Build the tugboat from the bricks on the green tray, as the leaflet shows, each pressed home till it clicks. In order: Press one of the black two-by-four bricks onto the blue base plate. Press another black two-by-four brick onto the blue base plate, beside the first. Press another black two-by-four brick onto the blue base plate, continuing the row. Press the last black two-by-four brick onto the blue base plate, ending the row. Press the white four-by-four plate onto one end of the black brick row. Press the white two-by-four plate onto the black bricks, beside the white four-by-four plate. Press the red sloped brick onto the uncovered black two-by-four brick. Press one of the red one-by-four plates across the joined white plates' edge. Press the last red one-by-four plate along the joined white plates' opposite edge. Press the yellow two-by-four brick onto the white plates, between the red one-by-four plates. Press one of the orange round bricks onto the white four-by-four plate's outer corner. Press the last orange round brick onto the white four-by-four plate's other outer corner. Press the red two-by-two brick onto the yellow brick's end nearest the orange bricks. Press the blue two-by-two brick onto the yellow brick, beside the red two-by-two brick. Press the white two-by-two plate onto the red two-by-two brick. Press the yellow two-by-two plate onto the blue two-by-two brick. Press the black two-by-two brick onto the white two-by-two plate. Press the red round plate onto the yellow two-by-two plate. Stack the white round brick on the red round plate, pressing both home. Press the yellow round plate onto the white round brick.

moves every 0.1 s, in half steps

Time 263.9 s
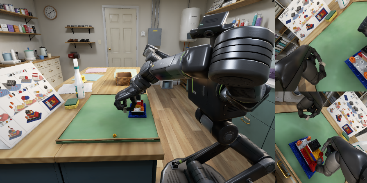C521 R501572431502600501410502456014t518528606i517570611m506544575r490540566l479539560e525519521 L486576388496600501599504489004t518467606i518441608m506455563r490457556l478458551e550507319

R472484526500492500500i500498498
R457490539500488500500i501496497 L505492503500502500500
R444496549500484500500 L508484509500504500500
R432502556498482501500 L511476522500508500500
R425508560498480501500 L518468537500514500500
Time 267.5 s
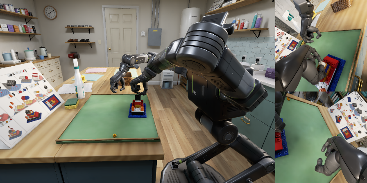C521 R469578456501600500426501432013t517527606i518567608m506544575r490540566l479539560e532532536 L503572430497600503578504438004t518467606i518441608m506455563r490457556l478458551e540503338

L500500500
L499500496
L499500496
L498500501
L501498502
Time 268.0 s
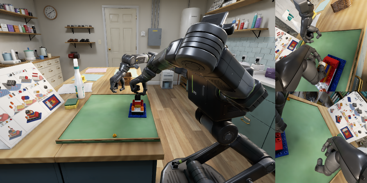C521 R469578456501600500426501432013t517527606i518567608m506544575r490540566l479539560e532532536 L502572430497600503578504438004t518467606i518441608m506455563r490457556l478458551e539504338

L504500499
R502498499 L505502496
L505504496
hold
hold
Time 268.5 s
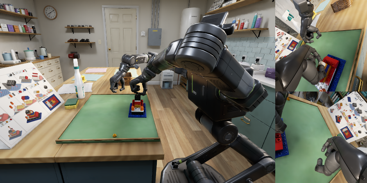C521 R469578456501600500426501432013t517527606i518567608m506544575r490540566l479539560e532532536 L502572430497600503578505438004t518467606i518441608m506455563r490457556l478458551e539504338

hold
L504506499
L504508499
L504510499e499496506
L505510496e499498506
Le498502504
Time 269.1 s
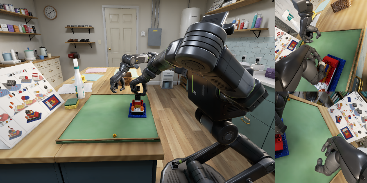C521 R469578456500600500426501432013t517527606i518567608m506544575r490540566l479539560e532532536 L502573430496600503578505438004t518467606i518441608m506455563r490457556l478458551e539503339

hold
L503508497
hold
hold
L503504497t500495498i501507497
L503502497t500499500i500501500
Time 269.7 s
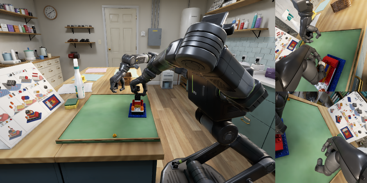C521 R469578456501600500426501432013t517527606i518567608m506544575r490540566l479539560e532532536 L502573430497600503578505438004t518466606i518441608m506455563r490457556l478458551e539503338

L503500497t500501500i500499500
L503498497t500502500i500498500
L503496497t500503501i500498500
L503492497t500504501i500498500
L503484497t500504500i499495499m500501504r500502504l500501501
L501474492500498500500m500502507l501502505
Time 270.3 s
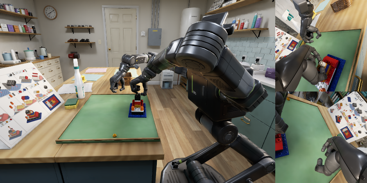C521 R469578456501600500426501432013t517527606i518567608m506544575r490540566l479539560e532532536 L503571430497600503578504438011t518472606i518435608m506456565r490458558l478459552e540503338

L492464478500494500500m500502507r500502507l500501504
L484460459500488500500m500500506l500501503
L474470434500480500500i500500501m500500505r499500503l500500502
L466488412500472500500r500500502e532498450
L460508395500466500500i500501500m500500502r500500502l501500502
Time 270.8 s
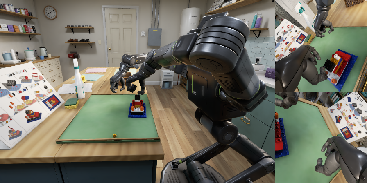C521 R469578456501600500426501432013t517527606i518567608m506544575r490540566l479539560e532532536 L497566415497600502587504451012t518472606i517433608m506457574r490459564l478460557e545502330

L454520388500464500500t499500501r500500502
L454532388500464500500l500500502
L453540386498464501500e520526452
L455544389498464501500e518526459
L456546394498466501500e513528466
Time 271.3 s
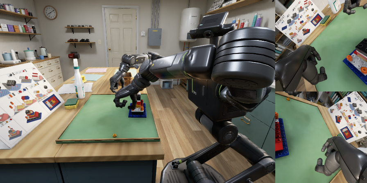C521 R469578456500600500426501432013t517527606i518567608m506544575r490540566l479539560e532532536 L485575387496600501598504480012t517472607i517434608m506457574r490459566l478460559e552507317

L460548401500468500500e510534465
L464546410500470500500e507530474
L471540428500476500500
L478534443498482501500
L485524463498488501500
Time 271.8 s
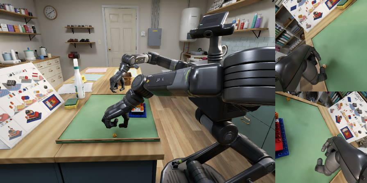C521 R469578456501600501426501432013t517527606i518567608m506544575r490540566l479539560e532532536 L478585368496600500600504501012t517472607i517434608m506457574r490459566l478460559e554514310

L494518477498492501500
L497510490
hold
hold
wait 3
L504496502
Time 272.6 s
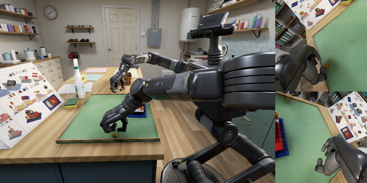C521 R469578456501600501426501432013t517527606i518567608m506544575r490540566l479539560e532532536 L477588366496600500600504503012t517472607i517434608m506457574r490459566l478460559e554516310

L503496503
hold
hold
hold
L502510499500498500500
L502522499
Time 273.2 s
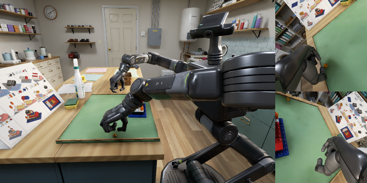C521 R469578456501600501426501432013t517527606i518567608m506544575r490540566l479539560e532532536 L477588367495600500600505504012t517472607i517434608m506457574r490459566l478460559e553516310

L502528499e491528495
L502524499e492528494
L502520499e493524495
L503512500500500500500
L503506500
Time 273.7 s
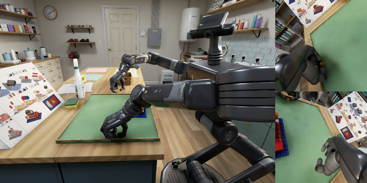C521 R469578456501600501426501432013t517527606i518567608m506544575r490540566l479539560e532533536 L477594366496600500600504504012t517472607i517434608m506457574r490459566l478460559e552522309

hold
hold
Lt500497500i500503500
L501498502t501495500i501505500
hold
Li500505500
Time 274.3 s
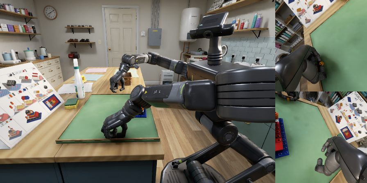C521 R469578456501600501426501432013t517527606i518567608m506544575r490540566l479539560e532532536 L477594367496600500600504504006t518468607i518438608m506457574r490459566l478460559e551522309

L503498500i500505500
L503500500t500498499i501505500
Lt499501499i500501499
L503502500t500497497i501504497m500500498r500500498l501500499
Lt501493496i501507495m500500497r500500497l501500497
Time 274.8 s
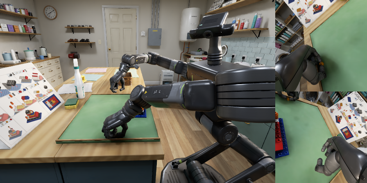C521 R469578456501600501426501432013t517527606i518567608m506544575r490540566l479539560e532532536 L477594367496600500600504504004t517468606i518441607m506457574r490459565l478460559e551522309

Lt501492497i501508496m500500497
Lt501492497i502509496m500500497r500500497l501500498
Lm500500497r500500497l501499498
Lm500500497l500500498
L503494503m500500497r500500497l500500498
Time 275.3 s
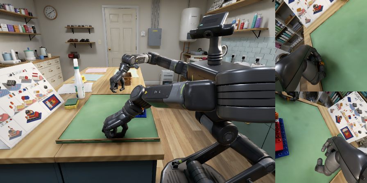C521 R469578456501600501426501432013t517527606i518567608m506544575r490540566l479539560e532532536 L477594367496600500600504504003t518467606i519441608m506457568r490459561l479460555e551522309

L505484506
L510468518i501509495m500500497r500499497l500499498
L516456531
L524446551500502500500
L530440568m500499498r500499498l500499498e487460534
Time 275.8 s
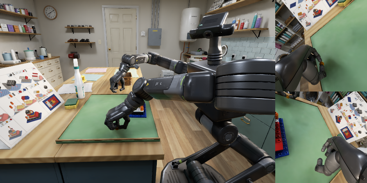C521 R469578456501600501426501432013t517527606i518567608m506544575r490540566l479539560e532532536 L479587373496600500600504504003t518467606i519441608m507457565r490459557l478459552e551518311

L537436586500502500500e483450545
L543436596500502500500e479448556
L547438604500504500500e478448565
L548438608e477448573
L549442610500504500500e479450582
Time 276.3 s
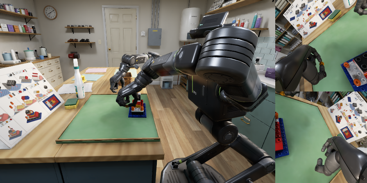C521 R469578456501600501426501432013t517527606i518567608m506544575r490540566l479539560e532532536 L489572397496600500600504501003t518467606i519441608m506456563r490458556l478458551e546505325

L551448611e480454586
L551458609e483460589
L547466604500502500500e485468588
L540482586502504499500e487480575
L533496571e488488564
